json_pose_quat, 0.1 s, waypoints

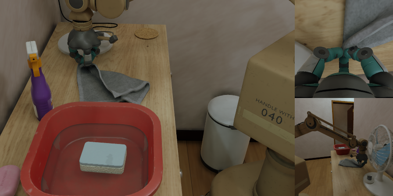R 464 -596 43, 0 0 -100, 100 7 0, 4, tips 0 -13 114, 10 6 113, -10 6 113. Camera 1014 226 624, -57 -56 -60, -71 70 3
{"arm": {"position": [0.464, -0.596, 0.043], "rotation": [0.001, -0.683, -0.730, -0.003], "gripper": 0.004, "thumb": [0.000, -0.013, 0.114], "index": [0.010, 0.006, 0.113], "middle": [-0.010, 0.006, 0.113]}}

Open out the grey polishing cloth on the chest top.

{"arm": {"position": [0.460, -0.600, 0.032], "rotation": [0.000, -0.681, -0.732, 0.000], "gripper": 0.000, "thumb": [0.000, -0.001, 0.104], "index": [-0.006, -0.003, 0.096], "middle": [0.006, -0.003, 0.095]}}
